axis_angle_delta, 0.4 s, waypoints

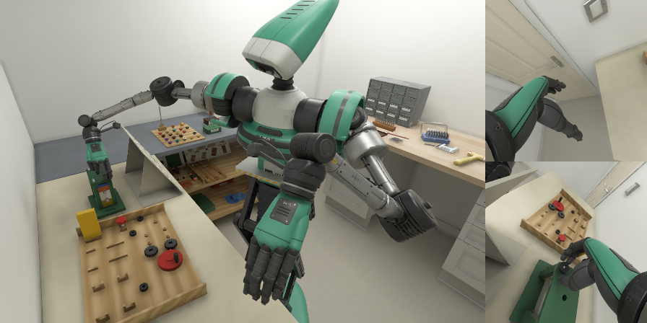R 297 -620 1029, 0 0 -100, 44 90 0, 29, tips 11 25 124, 25 68 125, 6 70 126, -10 41 58, -22 41 52. L 495 226 1234, 0 0 -100, -100 0 0, 96, tips 15 12 123, 21 -106 124, 4 -106 125, -13 -107 122, -28 -104 102. Base. Camera 809 369 1631, -74 -47 -48, -55 84 2

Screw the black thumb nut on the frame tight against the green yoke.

right position: 0.0 0.0 0.0; rotation: 0.58 -0.13 -0.81 0.1; gripper: 2.3; thumb: 0.3 0.4 0.0; index: -0.2 -0.2 0.0; middle: 0.0 -0.4 -0.1; ring: 0.0 -0.2 0.8; little: 0.0 -0.2 0.7
left position: 0.0 0.0 0.0
base: 0.0 0.0 0.0
